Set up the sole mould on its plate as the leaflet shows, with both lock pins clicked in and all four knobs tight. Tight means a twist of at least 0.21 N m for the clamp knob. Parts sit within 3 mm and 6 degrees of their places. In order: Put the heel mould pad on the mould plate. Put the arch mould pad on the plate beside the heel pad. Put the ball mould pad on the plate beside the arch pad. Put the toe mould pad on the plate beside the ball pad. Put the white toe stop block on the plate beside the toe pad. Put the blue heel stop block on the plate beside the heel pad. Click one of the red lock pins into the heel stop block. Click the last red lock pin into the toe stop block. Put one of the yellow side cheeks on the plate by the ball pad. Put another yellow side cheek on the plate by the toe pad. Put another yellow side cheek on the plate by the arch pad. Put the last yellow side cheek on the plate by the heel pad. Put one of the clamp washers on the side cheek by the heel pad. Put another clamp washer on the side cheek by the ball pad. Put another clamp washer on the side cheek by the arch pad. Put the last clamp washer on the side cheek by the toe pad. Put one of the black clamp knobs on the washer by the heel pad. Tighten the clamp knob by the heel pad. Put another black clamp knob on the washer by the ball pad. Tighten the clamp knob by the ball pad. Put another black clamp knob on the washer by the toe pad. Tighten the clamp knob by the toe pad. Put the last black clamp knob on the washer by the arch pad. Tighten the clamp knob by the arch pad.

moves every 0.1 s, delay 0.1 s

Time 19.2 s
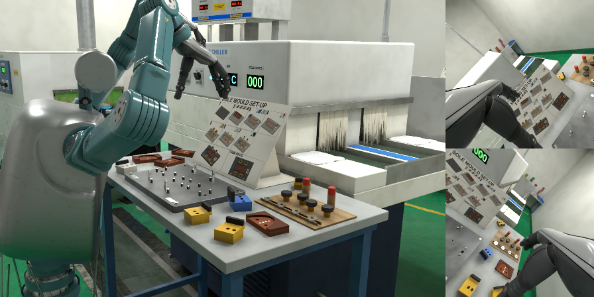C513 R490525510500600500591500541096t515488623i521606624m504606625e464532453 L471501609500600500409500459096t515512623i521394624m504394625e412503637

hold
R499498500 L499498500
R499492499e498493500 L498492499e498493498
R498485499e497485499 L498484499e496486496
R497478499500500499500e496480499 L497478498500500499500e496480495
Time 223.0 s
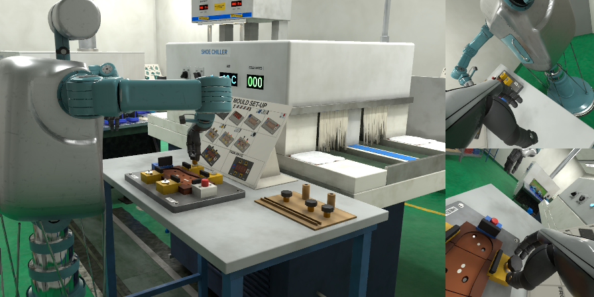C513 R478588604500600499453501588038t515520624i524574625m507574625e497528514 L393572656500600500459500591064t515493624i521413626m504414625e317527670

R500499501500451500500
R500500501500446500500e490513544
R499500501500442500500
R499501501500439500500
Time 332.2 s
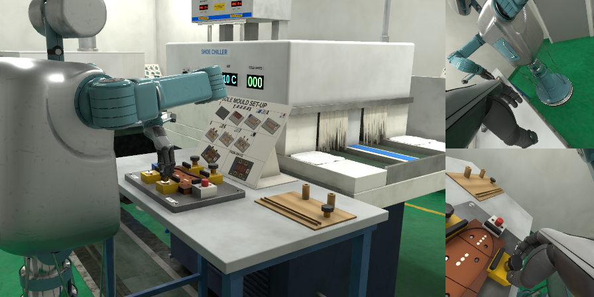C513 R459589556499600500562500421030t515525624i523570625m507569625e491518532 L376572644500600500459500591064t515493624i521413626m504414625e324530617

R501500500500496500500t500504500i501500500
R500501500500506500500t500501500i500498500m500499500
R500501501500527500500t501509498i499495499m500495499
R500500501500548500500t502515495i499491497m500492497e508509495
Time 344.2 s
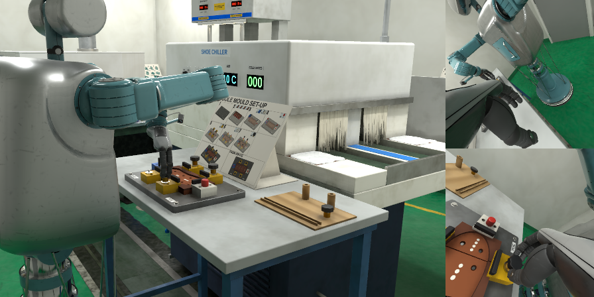C513 R459589556500600500516500401024t514528624i524568625m506567625e496523528 L376572644500600500459500591064t515493624i521413626m504414625e324530617

R501500501500561500500i499492498
R501500500500562500500t503517495i499491498m499490497
R501500500500562500500e531503461
R501500500500562500500t502517495
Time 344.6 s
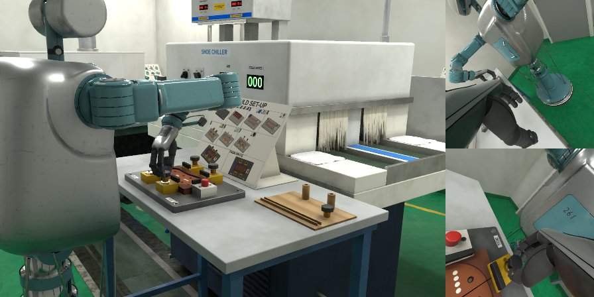C513 R459589556500600500434500425023t515528624i524567625m506565625e508526516 L376572644500600500459500591064t515493624i521413626m504414625e324530617

R501500500500562500500e527495453
R501501500500562500500
R501501500501562500500e518484453
R501500499501555501500
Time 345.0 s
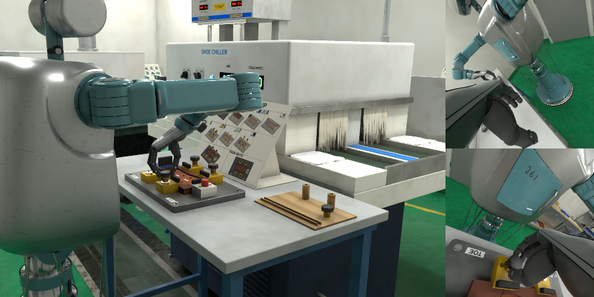C513 R460589556501600500400501504023t515528624i524567625m506565625e518522497 L376572644500600500459500591064t515493624i521413626m504414625e324530617

R501500499501543501500
R500500500500533501500e501475486
R500500500500529500500
R500500499500528500500e497481496 Le500500500
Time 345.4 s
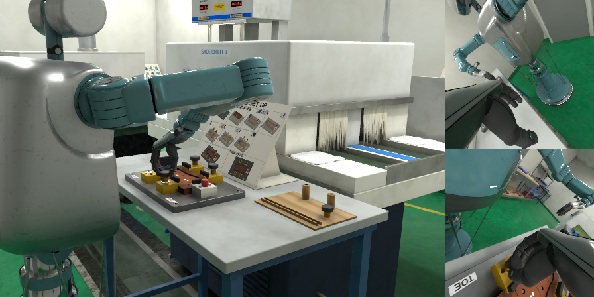C513 R460589556501600500420501560023t515528624i524567625m506565625e518511490 L376572644500600500459500591064t515493624i521413626m504414625e324530617

R499501499500529500500e503507491
R499501499500529501500e507526489
R500500500500530501500e507537490
R499501500500532500500e505541496
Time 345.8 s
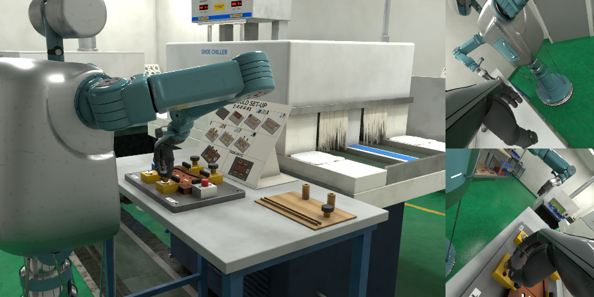C513 R460589556500600500451500587023t514528624i524567625m506565625e520519486 L377572644500600500459500591064t515493624i521413626m504414625e324530617

R500501500500541500500
R500501500500551500500t503515496i498493498m500492497
R499501500500557500500t501506499i499497500m500497499
R499500500500559500500t499500500i500501500m500501500
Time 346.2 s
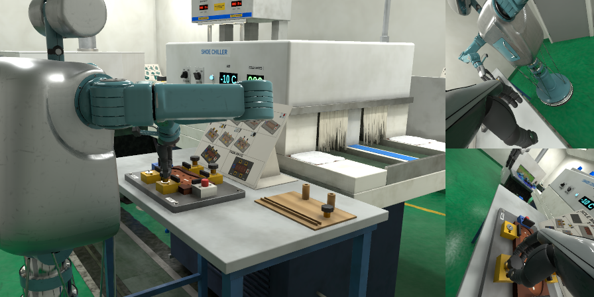C513 R460589556500600499513501599023t514528624i524567625m506565625e518531496 L376572644500600500459500591064t515493624i521413626m504414625e324530617

R499500500500542499500t500499500
Rt501499500i500502500m500502500
R500500500500504499500t502499500i500503500m500502500
Rt502496500i500505500m500505500
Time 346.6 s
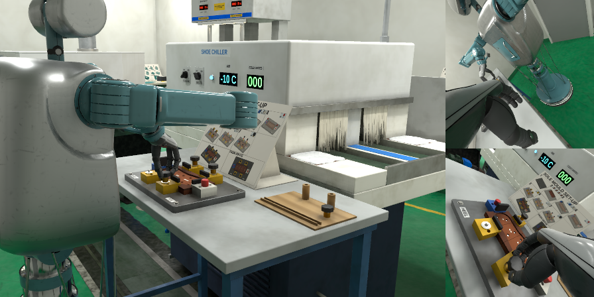C513 R460589556500600500557500582027t513525624i524568625m506567625e513536507 L376572645500600500459500591064t515493624i521413626m504414625e324530617

Rt502494500i500505500m500506500
hold
Rt501497500m501503500
R500501499499493500500
